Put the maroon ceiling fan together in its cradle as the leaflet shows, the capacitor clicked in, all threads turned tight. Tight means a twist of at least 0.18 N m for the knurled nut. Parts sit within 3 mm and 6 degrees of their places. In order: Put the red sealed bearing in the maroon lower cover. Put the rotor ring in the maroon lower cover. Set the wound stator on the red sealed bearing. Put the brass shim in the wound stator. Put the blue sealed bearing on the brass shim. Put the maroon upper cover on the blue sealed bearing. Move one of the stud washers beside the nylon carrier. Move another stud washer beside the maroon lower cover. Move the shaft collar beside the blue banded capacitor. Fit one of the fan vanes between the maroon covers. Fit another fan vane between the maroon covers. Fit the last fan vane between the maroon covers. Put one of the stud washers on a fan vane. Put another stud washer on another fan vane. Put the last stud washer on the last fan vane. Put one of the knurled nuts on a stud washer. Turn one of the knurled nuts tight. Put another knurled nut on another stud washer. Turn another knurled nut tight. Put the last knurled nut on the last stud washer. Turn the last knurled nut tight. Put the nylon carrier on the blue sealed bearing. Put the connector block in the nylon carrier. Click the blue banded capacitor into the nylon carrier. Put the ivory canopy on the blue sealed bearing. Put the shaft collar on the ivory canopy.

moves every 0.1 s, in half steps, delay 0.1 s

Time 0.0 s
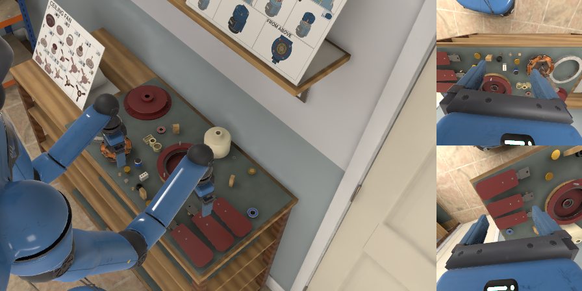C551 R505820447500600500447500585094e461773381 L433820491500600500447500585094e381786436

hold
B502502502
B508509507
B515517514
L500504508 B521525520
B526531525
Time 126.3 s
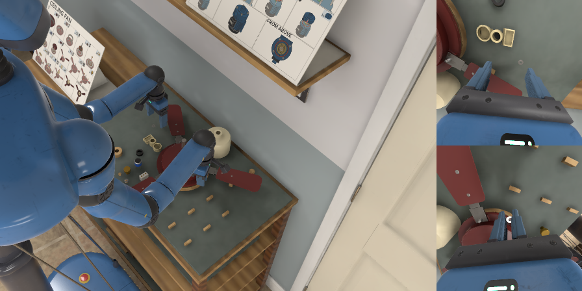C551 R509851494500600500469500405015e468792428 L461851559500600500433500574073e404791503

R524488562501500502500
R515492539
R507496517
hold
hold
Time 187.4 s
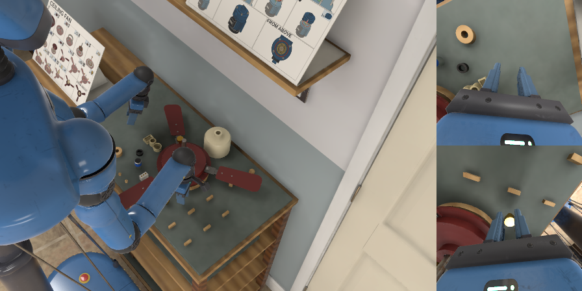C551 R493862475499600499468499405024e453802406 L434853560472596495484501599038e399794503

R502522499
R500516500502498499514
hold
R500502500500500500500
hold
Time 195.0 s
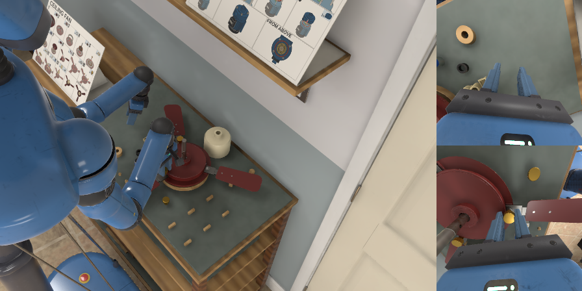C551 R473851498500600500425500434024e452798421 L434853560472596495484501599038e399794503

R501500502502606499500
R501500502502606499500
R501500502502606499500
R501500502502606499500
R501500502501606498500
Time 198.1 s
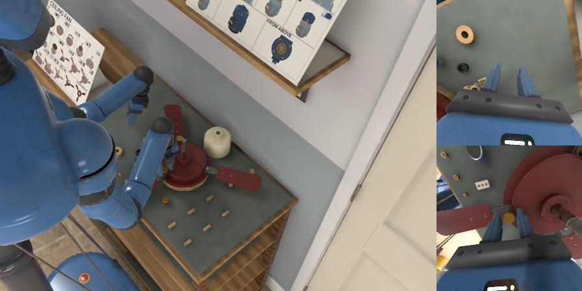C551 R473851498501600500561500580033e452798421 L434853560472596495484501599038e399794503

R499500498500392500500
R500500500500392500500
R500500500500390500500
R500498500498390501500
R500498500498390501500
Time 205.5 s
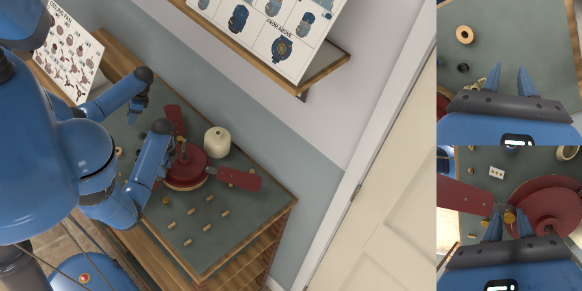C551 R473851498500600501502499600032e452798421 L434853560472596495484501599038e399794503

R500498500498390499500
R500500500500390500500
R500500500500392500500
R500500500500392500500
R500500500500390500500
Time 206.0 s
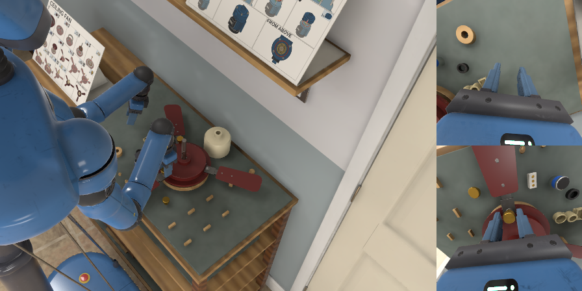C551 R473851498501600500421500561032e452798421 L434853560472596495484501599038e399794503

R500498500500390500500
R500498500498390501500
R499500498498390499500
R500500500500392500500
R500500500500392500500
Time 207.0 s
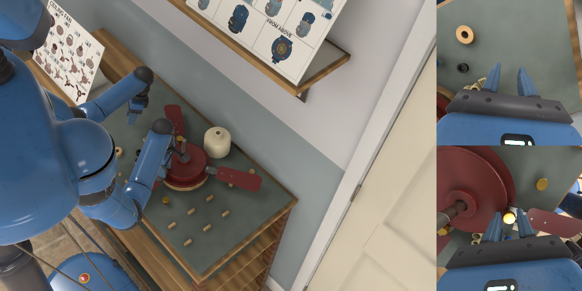C551 R474851498500600500487500401032e452798421 L434853560472596495484501599038e399794503

R499498498500390500500
R500500500500390500500
R500500500500390500500
R500500500499398498467
R500500500499438498500
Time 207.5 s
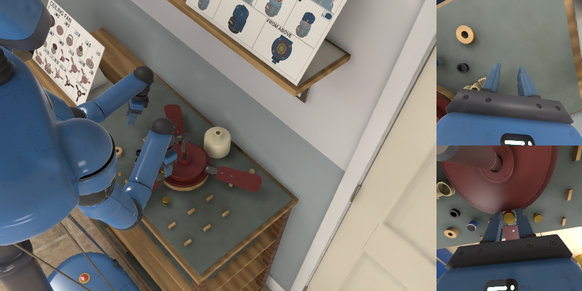C551 R474851498500600500579500439032e452798421 L434853560472596495484501599038e399794503

R500500500500478500500
R500498500
hold
hold
hold
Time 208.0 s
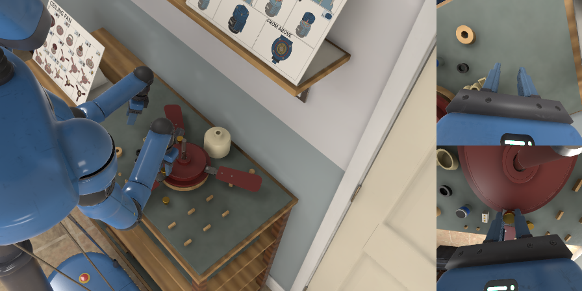C551 R473851498501600500589499454025e452798421 L434853560472596495484501599038e399794503

hold
R499498498500548500500
R499498498500594500500
R499498498500608500500
R499498498500608500500
R500498500502610499500
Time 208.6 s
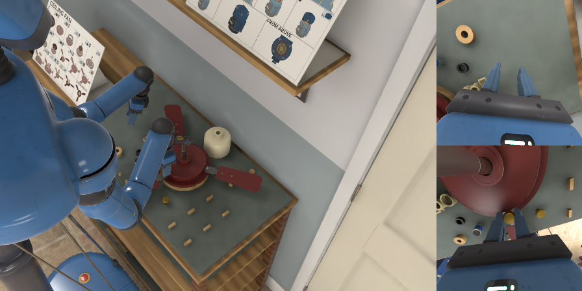C551 R474851498500600499522499403025e452798421 L434853560472596495484501599038e399794503

R500498500502610499500
R500498500502610499500
R500498500502610499500
R500498500502608499500
R500498500502608499500
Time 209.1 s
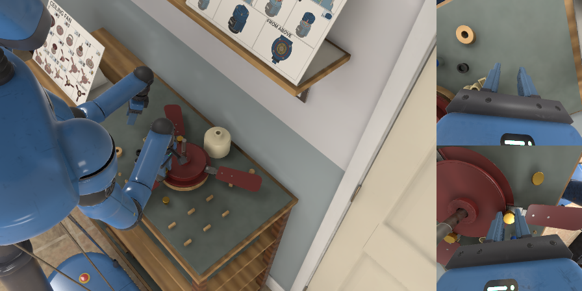C551 R473851498500600499434500425025e452798421 L434853560472596495484501599038e399794503

R500498500502610499500
R501498502502610499500
R501498502501610498500
R501498502501610498500
R501498502501610498500
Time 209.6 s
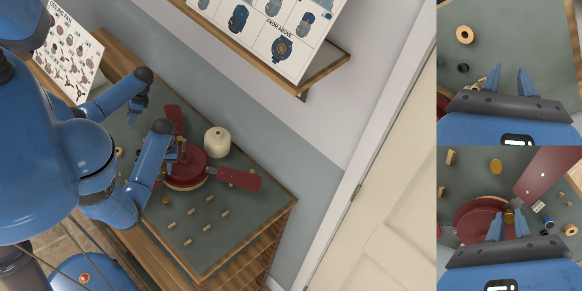C551 R473851498500600500402500520025e452798421 L434853560472596495484501599038e399794503

R501498502501608498500
R501498502501608498500
R502498501501610498500
R502498501501610498500
R502498501499608498500
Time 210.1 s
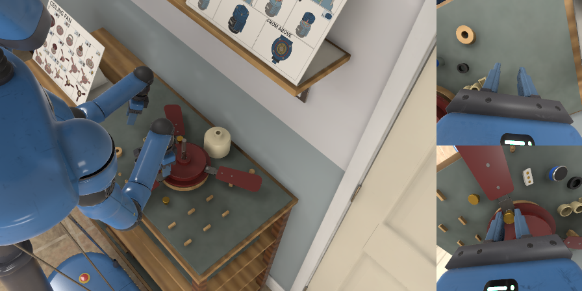C551 R473851498500600500468500595025e452798421 L434853560472596495484501599038e399794503

R502498501500608500500
R502498499502610499500
R502498499501610498500
R502498499499610498500
R502498499502610499500
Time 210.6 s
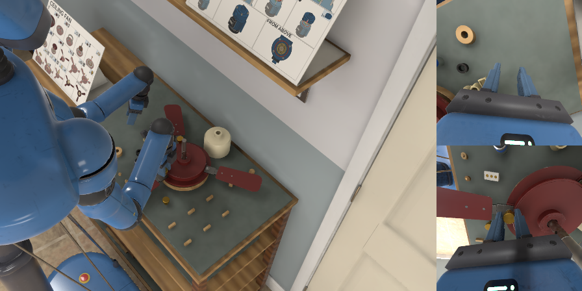C551 R473851498500600500565500576025e452798421 L434853560472596495484501599038e399794503

R502498499502610499500
R502498499500610500500
R502498499499602498510
R501498498499562498508
R501498498500522500500
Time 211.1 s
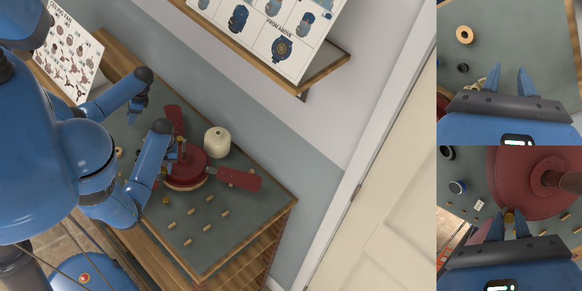C551 R473851498500600500600500496025e452798421 L434853560472596495484501599038e399794503

hold
hold
R498500501
hold
hold
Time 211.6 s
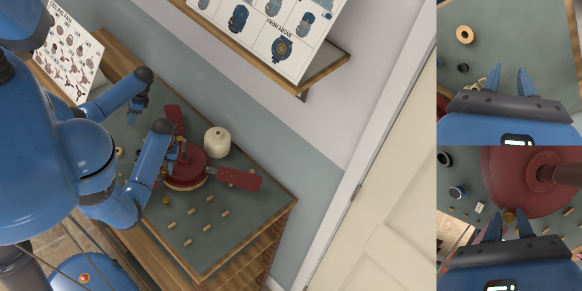C551 R473851498500600500600500494033e452798421 L434853560472596495484501599038e399794503

hold
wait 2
R499500498500454500500
R500500500500406500500
R500500500500392500500
R500500500500392500500
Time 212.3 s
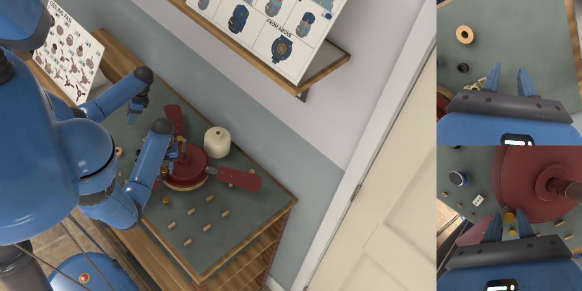C551 R473851498501600500592500539033e452798421 L434853560472596495484501599038e399794503

R500500500500390500500
R500498500500390500500
R499498498500390500500
R499500498500390500500
R500500500498390501500
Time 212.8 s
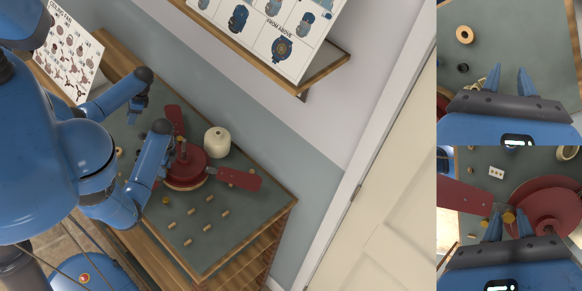C551 R473851498501600500512500599033e452798421 L434853560472596495484501599038e399794503

R500500500498392499500
R500498500500392500500
R500500500500390500500
R500500500500390500500
R500500500500390500500
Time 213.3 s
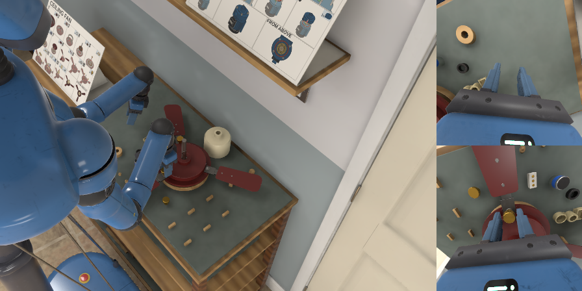C551 R474851498501600500420500561033e452798421 L434853560472596495484501599038e399794503

R500498500500392500500
R499498498498392501500
R499500498498390499500
R500500500500390500500
R498500501500392500500
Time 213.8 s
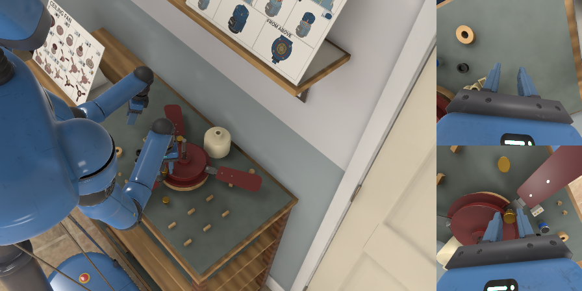C551 R473851498500600500408500461033e452798421 L434853560472596495484501599038e399794503

R500498500500392500500
R500498500500390500500
R500500500500390500500
R500500500500390500500
R500500500500392500500
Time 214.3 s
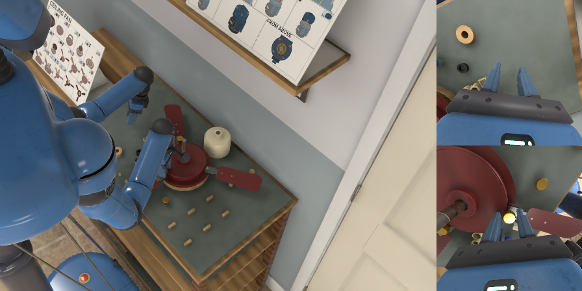C551 R473851498500600500487500401033e452798421 L434853560472596495484501599038e399794503

R500500500500390500500
R500500500499390498500
R500498500499392498500
R499498498500398500467
R499500498500436500500
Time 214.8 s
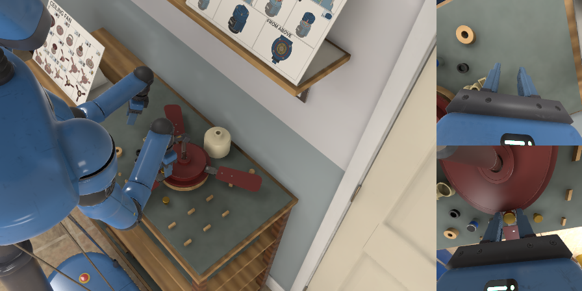C551 R473851498501600500579499438033e452798421 L434853560472596495484501599038e399794503

hold
hold
R500498500500500500500
hold
hold
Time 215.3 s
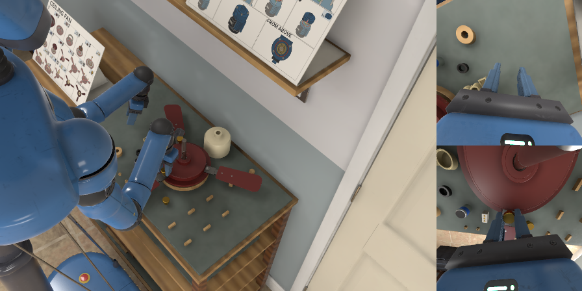C551 R473851498501600500589499454025e452798421 L434853560472596495484501599038e399794503

hold
R500498500500546500500
R500498500500594500500
R500498500500608500500
R500498500500610500500
R500498500500610500500
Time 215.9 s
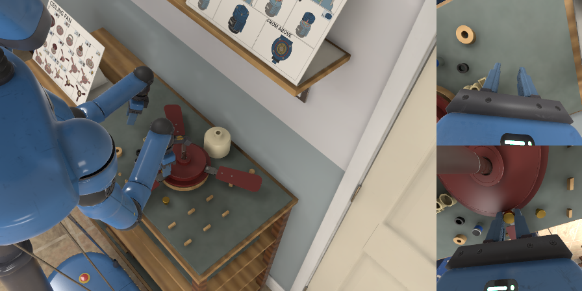C551 R473851498501600499532499405025e452798421 L434853560472596495484501599038e399794503

R500498500502608499500
R500498500502610499500
R500498500502610499500
R500498500502610499500
R500498500502610499500
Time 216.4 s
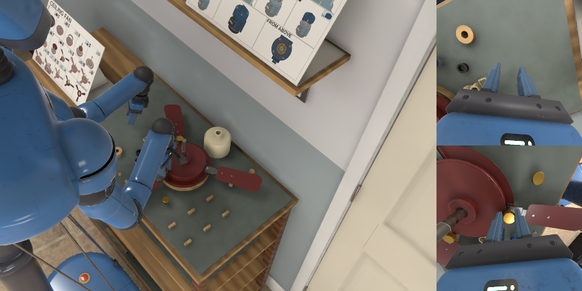C551 R473851498500600499434500425025e452798421 L434853560472596495484501599038e399794503

R500498500502610499500
R500498500502610499500
R500498500501608498500
R500498500501608498500
R500500500501610498500
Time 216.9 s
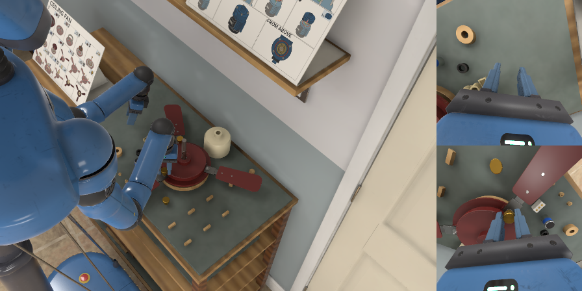C551 R473852498500600500402500519025e452798421 L434853560472596495484501599038e399794503

R500498500502610499500
R500498500502610499500
R500500500500610500500
R500500500500608500500
R500500500500608500500
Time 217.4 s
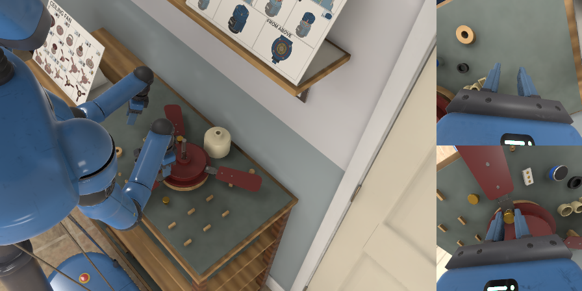C551 R473852498500600500467500594025e452798421 L434853560472596495484501599038e399794503

R500500500500610500500
R500498500500610500500
R500498500502610499500
R500500500502610499500
R500500500500610500500
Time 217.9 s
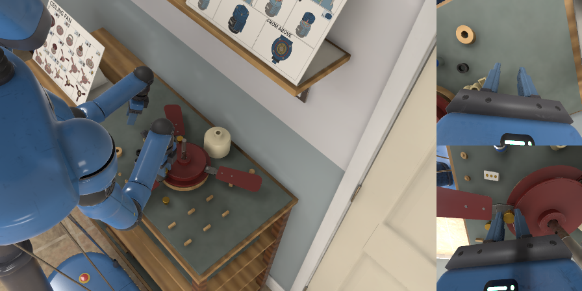C551 R473852498500600500573500568025e452798421 L434853560472596495484501599038e399794503

R500500500501610498500
R500500500501610498500
R500498500500602500510
R500498500500562500508
R500498500501520498500
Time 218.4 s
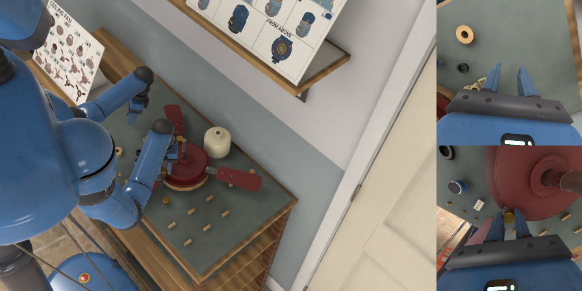C551 R473852498500600500600500496027e452798421 L434853560472596495484501599038e399794503

hold
R499500498500500500500
hold
hold
hold
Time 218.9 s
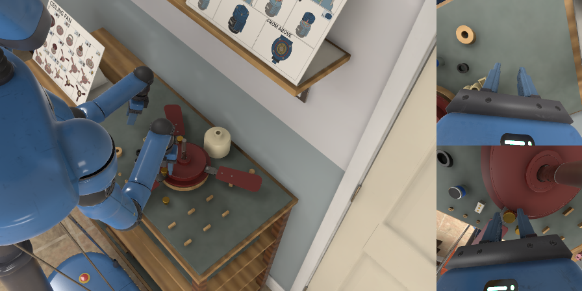C551 R473852498501600500600499494033e452798421 L434853560472596495484501599038e399794503

R500500500
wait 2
R500498500500456500500
R500500500500412500500
R500500500498398501500
R500500500498396501500
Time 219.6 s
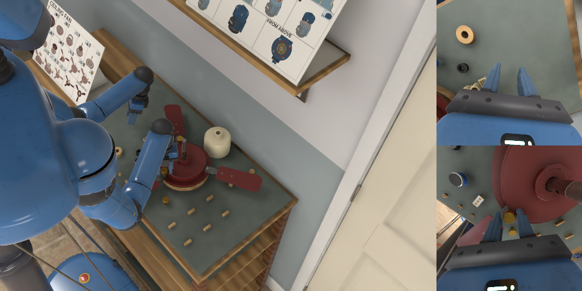C551 R473852498501600500593499536033e452798421 L434853560472596495484501599038e399794503

R500498500500396500500
R499500498500396500500
R499500498500396500500
R500500500500396500500
R500498500500396500500
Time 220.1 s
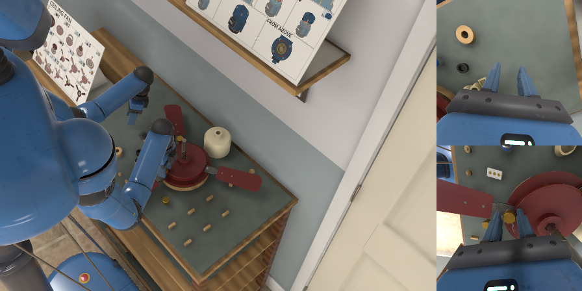C551 R473852498501600500520500598033e452798421 L434853560472596495484501599038e399794503

R500498500498396501500
R500500500498396501500
R500500500500396500500
R500500500500396500500
R500500500500396500500
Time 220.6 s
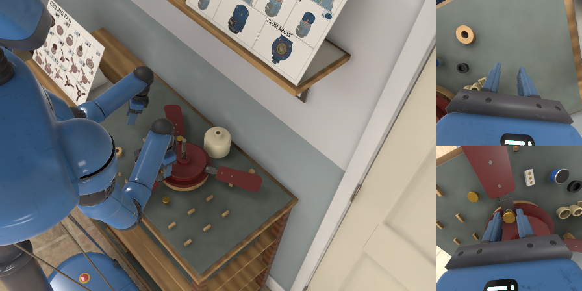C551 R473852498500600500429500570033e452798421 L434853560472596495484501599038e399794503

R500498500500396500500
R499498498500396500500
R499500498500396500500
R500500500499402498467
R500500500499440498500
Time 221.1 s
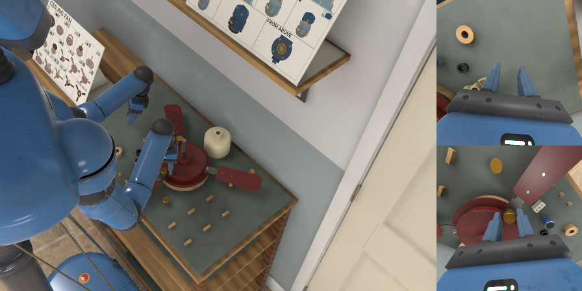C551 R474852498500600500402500479033e452798421 L434853560472596495484501599038e399794503

R498500501500480500500
hold
hold
hold
R500500500500544500500
R500500500500588500500
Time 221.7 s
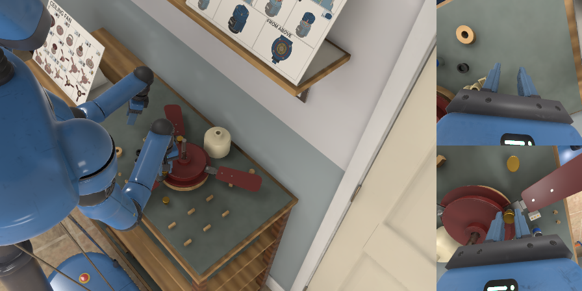C551 R473852498500600500406501466025e452798421 L434853560472596495484501599038e399794503

R500500500500604500500
R500500500500604500500
R500500500500604500500
R500500500502604499500
R500500500502604499500
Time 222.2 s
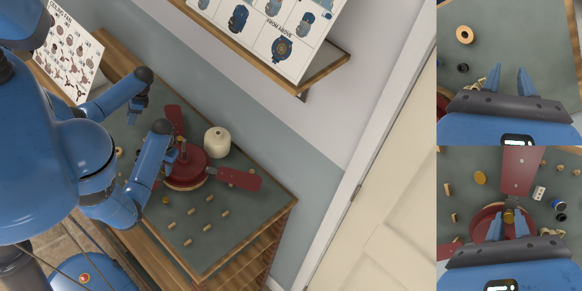C551 R473852498501600500420501560025e452798421 L434853560472596495484501599038e399794503

R500500500502604499500
R500500500502604499500
R500498500502606499500
R500500500502606499500
R500500500502604499500
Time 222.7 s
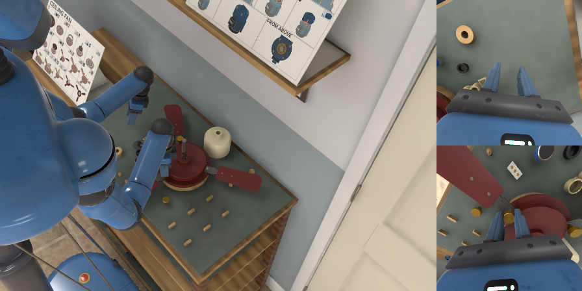C551 R473852498501600500507500600025e452798421 L434853560472596495484501599038e399794503

R500500500502604499500
R502498499502606499500
R502498499502606499500
R500498500500600500500
R500498500500564500500
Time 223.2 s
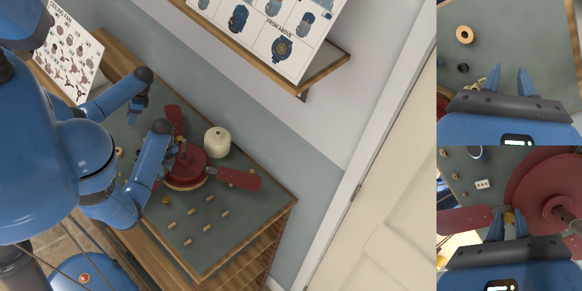C551 R473852498501600499590500543026e452798421 L434853560472596495484501599038e399794503

hold
hold
R500500500502502499500
hold
hold
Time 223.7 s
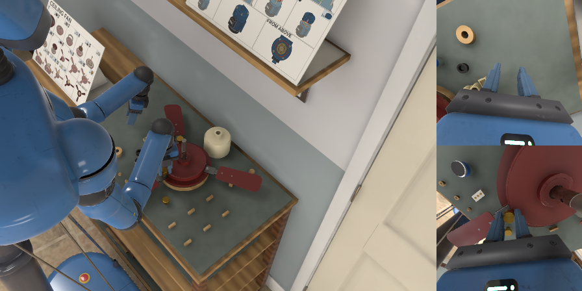C551 R473852498501600500594500534024e452798421 L434853560472596495484501599038e399794503

R500500500500500500513
hold
hold
hold
hold
hold
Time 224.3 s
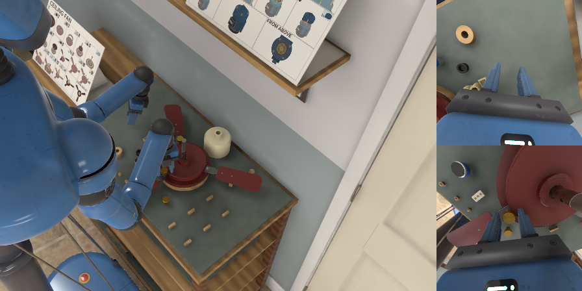C551 R473852498501600500594500534037e452798421 L434853560472596495484501599038e399794503

R499482498
R500468494500494500500
R503470481500482500500
R505482465500468500506
R504498449500454500500
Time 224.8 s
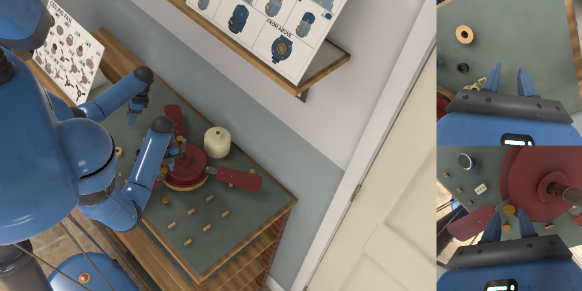C551 R474846494501600500589499546037e452799418 L434853560472596495484501599038e399794503

R505518436498442501500
R508542431498438501500
R509558435500440500500
R507552450500452500500
R503534468500468500500
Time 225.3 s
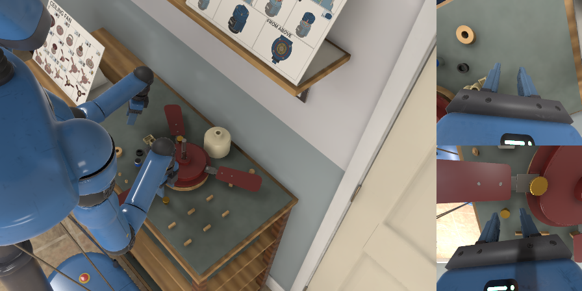C551 R476857477500600500553500585043e448803402 L434853560472596495484501599038e399794503

R502516485
R501504496500496500500
hold
hold
R498508501
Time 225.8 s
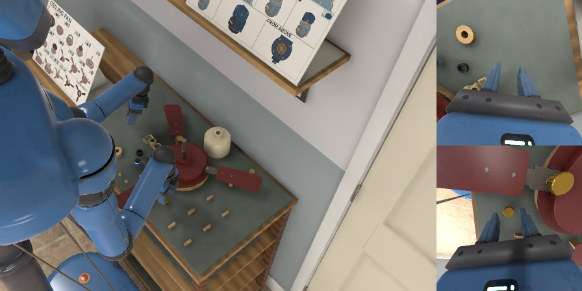C551 R476859475500600500547500588043e448803400 L434853560472596495484501599038e399794503

R498516501
R499522498
R500524500
R500518500
R500510500499500498500
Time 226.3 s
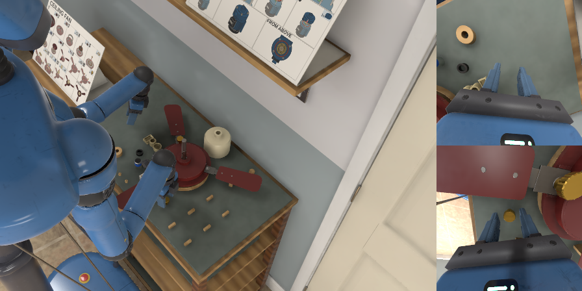C551 R476864475500600500547500588043e448803400 L434853560472596495484501599038e399794503

hold
R500500500500500500500
R500500500500500500460
R500500500500500500460
R500498500500500500460
R500498500500500500466
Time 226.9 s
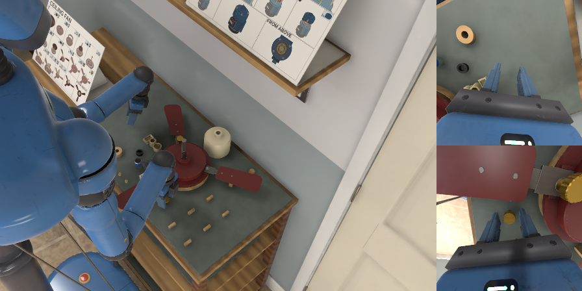C551 R476865475501600500547500588027e448803400 L434853560472596495484501599038e399794503

hold
hold
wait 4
R505482503500494500500
R511464509500486500500
R525452522500466500500
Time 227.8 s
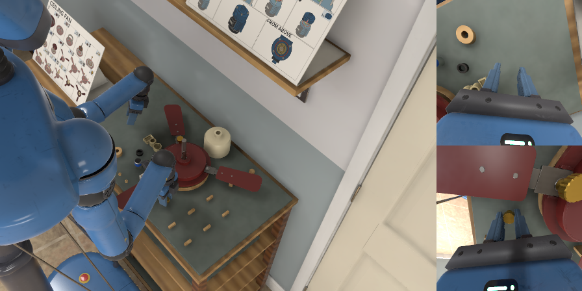C551 R477862476501600500544500590024e448803402 L434853560472596495484501599038e399794503

R539444535500446500500
R547442541500436500500
R549448542500432500500
R549458542498430501500
R552466544500430500500
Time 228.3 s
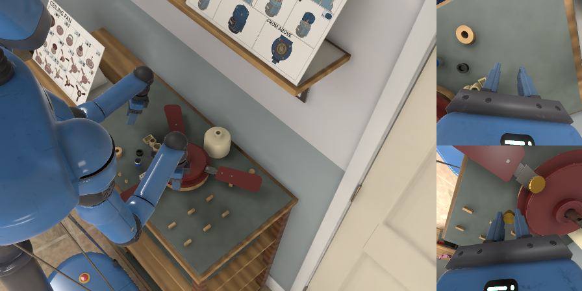C551 R488848486500600500491500600024e456800415 L434853560472596495484501599038e399794503

R550474544500430500500
R549480542500430500500
R549488542499430498500
R549494542501430498500
R549500542500432500500
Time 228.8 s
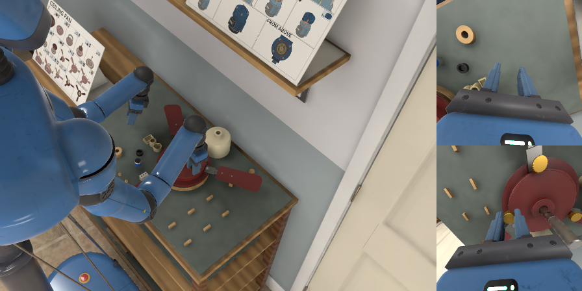C551 R502843498500600500431500572024e465793429 L434853560472596495484501599038e399794503

R547502541500434500500
R538502531502448499500
R524500520502466499500
R511500509500482500500
hold
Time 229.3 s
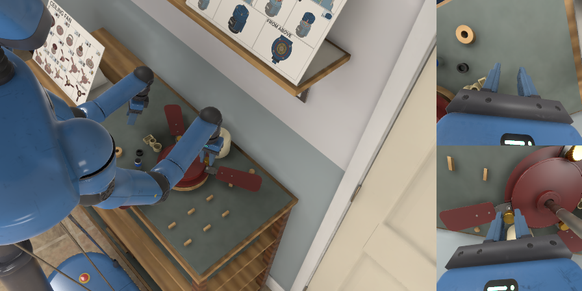C551 R512844506500600500405500532024e472786438 L434853560472596495484501599038e399794503

hold
hold
R498504501
R498508501
R498514499
